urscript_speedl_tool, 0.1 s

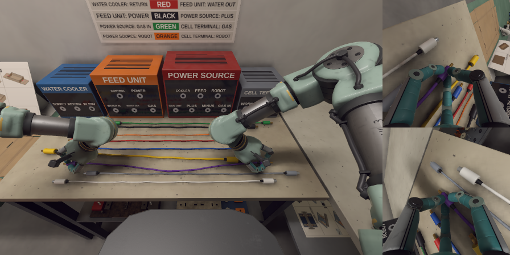R 261 496 323, 71 70 0, -70 71 0, 10, tips 0 -11 144, 13 5 145, -13 5 145. L -431 496 319, -72 70 0, -70 -72 0, 10, tips 0 11 144, 13 -5 145, -13 -5 145. Base. Head 0 45. Camera 526, 0 71 71, 100 0 0

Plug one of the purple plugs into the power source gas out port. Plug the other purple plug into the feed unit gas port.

speedl(in_tool([0.000, 0.000, 0.000, 0.00, 0.00, 0.00]), a=5) # right
rq_move(255) # right
set_thumb([0.000, 0.000, 0.000]) # right
set_index([0.000, 0.000, 0.000]) # right
set_middle([0.000, 0.000, 0.000]) # right
speedl(in_tool([0.000, 0.000, 0.000, 0.00, 0.00, 0.00]), a=5) # left
rq_move(255) # left
set_thumb([0.000, 0.000, 0.000]) # left
set_index([0.000, 0.000, 0.000]) # left
set_middle([0.000, 0.000, 0.000]) # left
set_base([0.000, 0.000, 0.00])
set_head([0.00, 0.00])
